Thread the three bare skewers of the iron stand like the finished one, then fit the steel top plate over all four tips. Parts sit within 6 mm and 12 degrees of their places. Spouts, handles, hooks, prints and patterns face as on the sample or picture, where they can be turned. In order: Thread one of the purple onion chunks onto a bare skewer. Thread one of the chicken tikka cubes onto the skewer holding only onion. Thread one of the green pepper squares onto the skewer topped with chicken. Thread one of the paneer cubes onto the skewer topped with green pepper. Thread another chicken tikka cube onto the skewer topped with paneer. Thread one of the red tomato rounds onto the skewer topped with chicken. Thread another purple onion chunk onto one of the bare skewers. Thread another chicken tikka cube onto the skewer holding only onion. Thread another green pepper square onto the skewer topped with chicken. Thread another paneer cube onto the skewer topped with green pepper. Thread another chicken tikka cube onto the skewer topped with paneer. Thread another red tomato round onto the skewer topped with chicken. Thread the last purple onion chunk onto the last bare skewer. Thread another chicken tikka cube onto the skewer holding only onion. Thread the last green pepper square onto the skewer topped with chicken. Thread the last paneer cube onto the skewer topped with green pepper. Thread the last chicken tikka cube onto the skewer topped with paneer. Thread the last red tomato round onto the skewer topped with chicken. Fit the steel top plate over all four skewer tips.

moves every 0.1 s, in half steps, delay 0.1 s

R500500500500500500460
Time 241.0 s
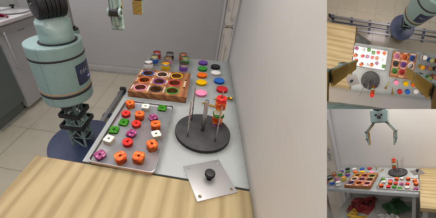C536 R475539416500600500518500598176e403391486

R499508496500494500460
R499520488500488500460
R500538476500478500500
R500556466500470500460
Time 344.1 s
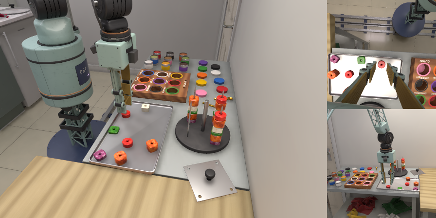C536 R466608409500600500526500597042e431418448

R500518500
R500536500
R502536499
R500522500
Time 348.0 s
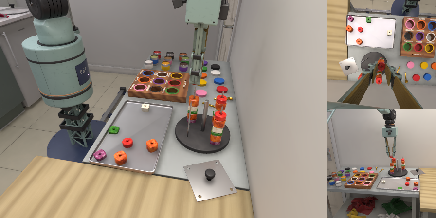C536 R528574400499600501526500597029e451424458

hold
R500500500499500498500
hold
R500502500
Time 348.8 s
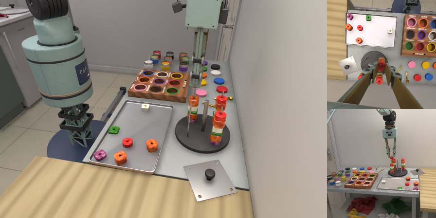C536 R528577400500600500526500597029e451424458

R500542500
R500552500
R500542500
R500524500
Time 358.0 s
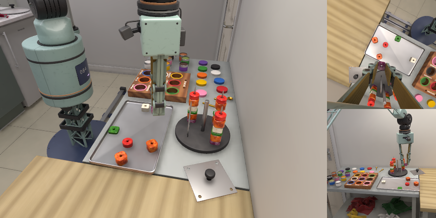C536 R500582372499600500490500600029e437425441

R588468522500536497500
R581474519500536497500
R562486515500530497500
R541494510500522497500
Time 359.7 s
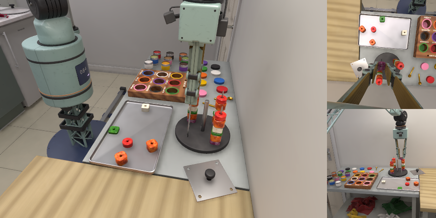C536 R523578378500600500526500597029e449431445

R500544500
R500570500
R500590500
R498596501
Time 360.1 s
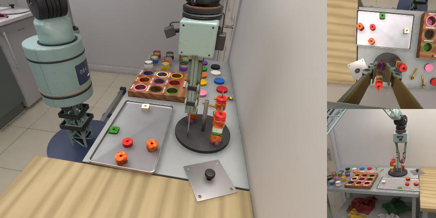C536 R523588378500600500526500597029e452434443

R498598501
R499596498
R499584498
R498570501
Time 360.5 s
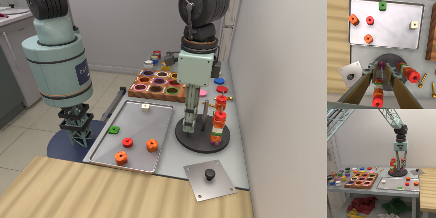C536 R523606378499600501526499597029e457443438

R498548501
R498530501
hold
hold
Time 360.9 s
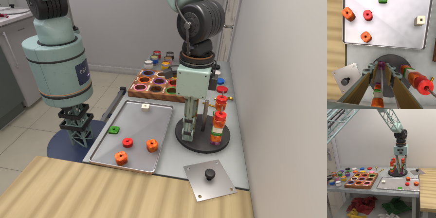C536 R523614378500600500526500597029e460448436

hold
R499508498500500500513
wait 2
R500506500
hold
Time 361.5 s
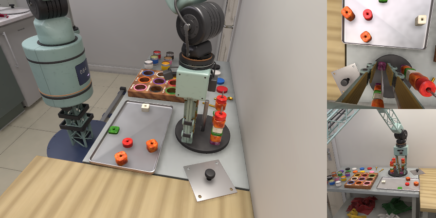C536 R523614378500600500526500597042e460448435

hold
R500490500
R500470500
R500440500
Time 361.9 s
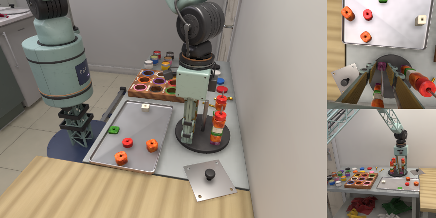C536 R523614378500600500526500597042e460448436

R500412500
R500396500
R500392500
R497400500501496502500
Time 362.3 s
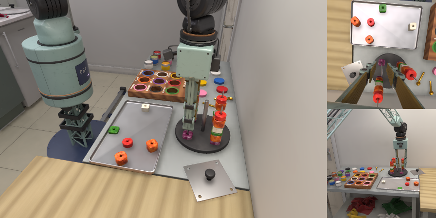C536 R523597378501600499526500597042e454438441

R489410498501488502500
R470438489501480502500
R447474481501472502500
R430514473501466502500
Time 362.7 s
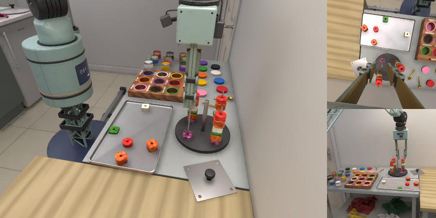C536 R520578377501600499518501598042e447429445

R421546470501466502500
R423568470501466502500
R431578475501466502500
R442582480500466503500
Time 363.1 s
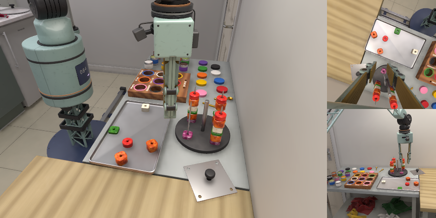C536 R504586371501600500492500600042e441429440

R454586483498466501500
R468576488498470501500
R481554494498478501500
R493532497498486501500
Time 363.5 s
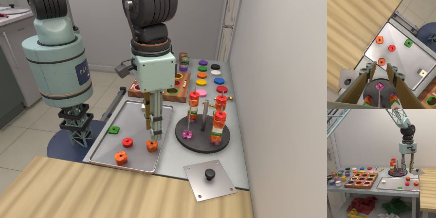C536 R494604367500600501468499595042e440436431

R497518500498492501500
R500508500
hold
hold
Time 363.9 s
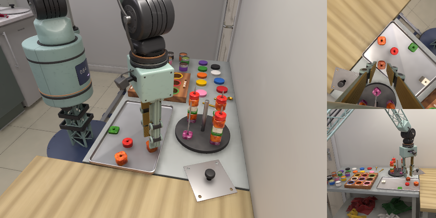C536 R493608367500600500461500592042e441438429

R500516500500502500500
R500530500500504500500
R500532500
R500520500
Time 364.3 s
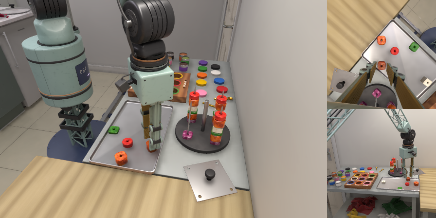C536 R493613367500600500462500593042e443441427

R500508500
R500504500
hold
R500500500500500500487
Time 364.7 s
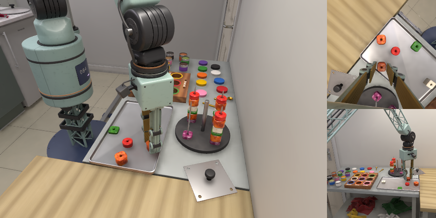C536 R493614367500600500463500593042e443441427

hold
hold
hold
hold
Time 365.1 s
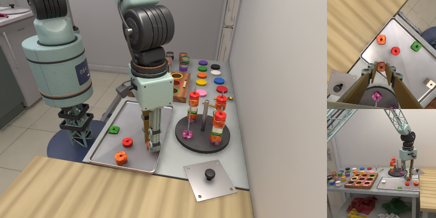C536 R493614367500600500463500593032e443441427

hold
R503480500500506500496
R507454503500514500500
R518424509500524500500
R532410514500530500500
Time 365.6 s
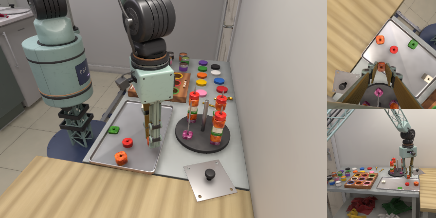C536 R494608367500600500469500595031e442439429

R543402516501532502500
R550404519501532502500
R556410522503534500500
R562414523502534499500
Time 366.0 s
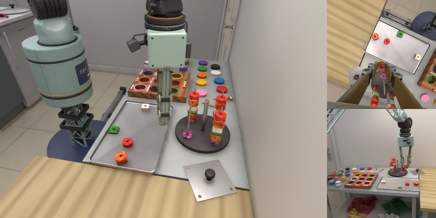C536 R504587371500600499494501600031e441430438

R569426525502534499500
R572444526502532499500
R559472522500526500500
R543494516500520500500
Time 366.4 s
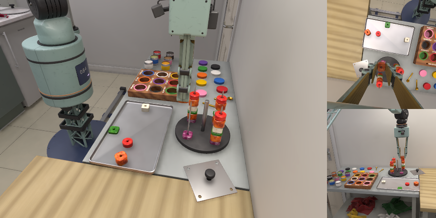C536 R518572377500600500518500598031e444427446

R523508508502512499500
R509508503
R502506499
hold
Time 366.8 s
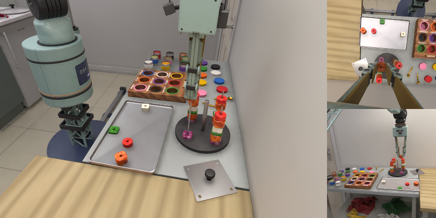C536 R522573378500600500525500597031e447429447

hold
hold
R501508502
R501518502
R501524502
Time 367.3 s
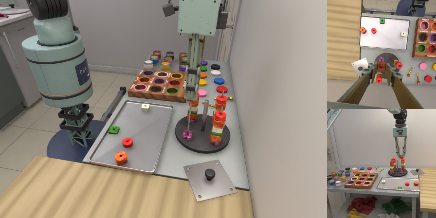C536 R522575378500600500525500597031e448429446

R500524500
R500536500
R500558500
R500578500
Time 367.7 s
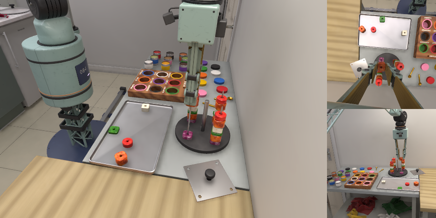C536 R522581378500600500525500597031e450432444

R500588500
R501590502
R501588502
R500576500
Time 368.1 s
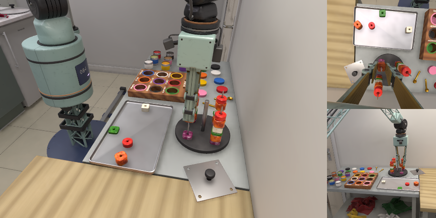C536 R522595378499600501525500597031e454438441

R498562501
R498540501
R500524500
hold
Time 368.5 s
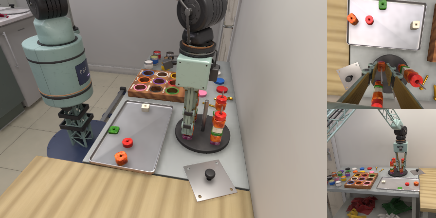C536 R522607378500600500525500597031e458444437

hold
R501506502500500500510
hold
hold
hold
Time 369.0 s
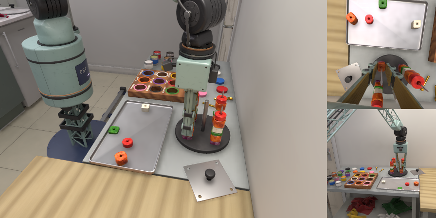C536 R522608378500600500525500597031e458444437

R500502500
hold
R499496498
R500478500
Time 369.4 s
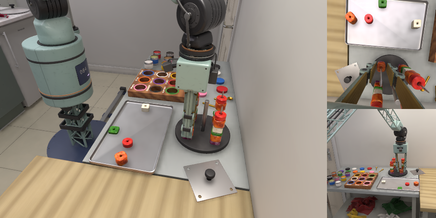C536 R522609378500600500525500597041e458445437

R500454500
R500422500
R500404500
R498402501
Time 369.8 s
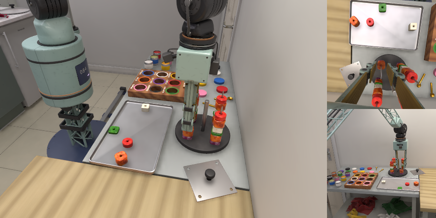C536 R522600378500600500525500597041e455440440

R494420502
R471454503501498502500
R444482507501496502500
R416506512500494500500
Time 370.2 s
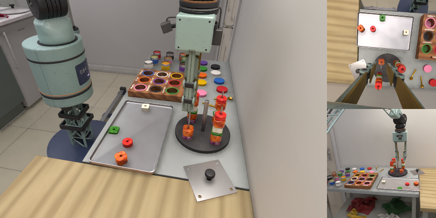C536 R520582379500600499525501597041e448431445

R398516515500494500500
R391522515501496502500
R393528514502496503500
R393532514502494503500
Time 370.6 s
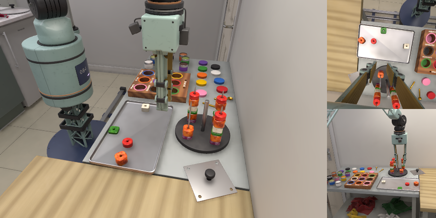C536 R500585381501600499521501598041e438422446

R394534515502494503500
R398540515501494502500
R401546513501494502500
R410554511501494504500
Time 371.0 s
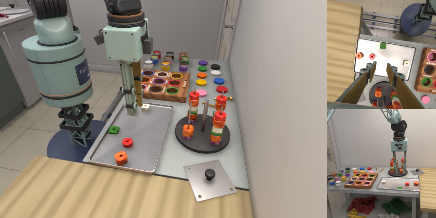C536 R477593385502600500517500599041e428418444

R423560512
R450554508501496504500
R473540504
R491524501
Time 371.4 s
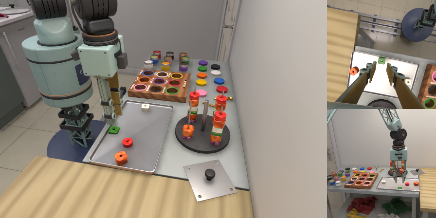C536 R460606387501600500513500599041e424421437

R498514501
R500506500
hold
R500500500500498500500
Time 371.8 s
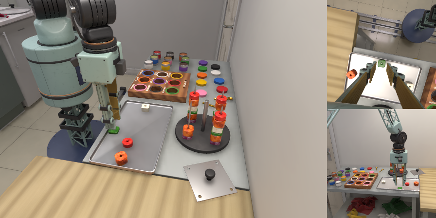C536 R459609387500600500512500599041e425422436

hold
hold
R500520500
R500538500
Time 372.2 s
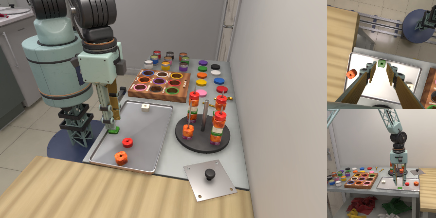C536 R460609387500600500512500599041e425423435

R500542500
R498528501
R500514500
R502506499
